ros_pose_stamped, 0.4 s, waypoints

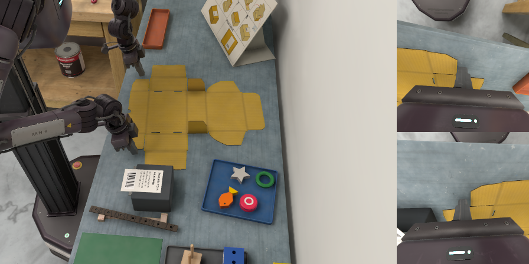R 277 -186 23, 26 -1 -97, 5 100 0, 0. L 296 195 24, 26 -2 -97, 5 100 0, 0. Base. Camera 405 -955 1020, 7 64 -77, 100 -8 2
right_pose: {position: {x: 0.2765, y: -0.1859, z: 0.0228}, orientation: {x: 0.024, y: 0.991, z: -0.003, w: 0.130}}
right_gripper: {position: 0.0000}
left_pose: {position: {x: 0.2962, y: 0.1947, z: 0.0240}, orientation: {x: 0.026, y: 0.991, z: -0.004, w: 0.130}}
left_gripper: {position: 0.0000}
base: {forward: 0.0000, left: 0.0000, turn_left: 0.000}

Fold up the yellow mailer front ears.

right_pose: {position: {x: 0.2760, y: -0.1851, z: 0.0199}, orientation: {x: 0.025, y: 0.991, z: -0.003, w: 0.130}}
left_pose: {position: {x: 0.2953, y: 0.1940, z: 0.0203}, orientation: {x: 0.027, y: 0.991, z: -0.005, w: 0.130}}
left_gripper: {position: 0.0014}
base: {forward: 0.0002, left: 0.0000, turn_left: 0.000}
